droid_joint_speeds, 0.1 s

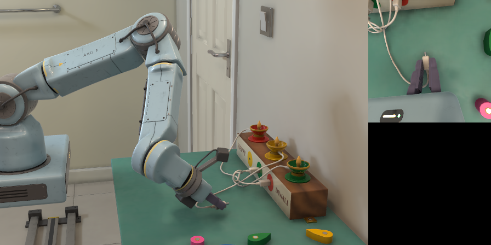R joints 11 64 -53 111 85 96 13, 525 -323 35, 72 16 -67, 22 -98 0, 12. Torso joints 524. Camera 277 -1261 533, 17 94 -31, 98 -18 -1

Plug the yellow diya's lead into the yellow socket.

[-0.58, -0.25, -0.11, 0.50, 0.36, -0.27, 0.21, 1.00, -0.001]
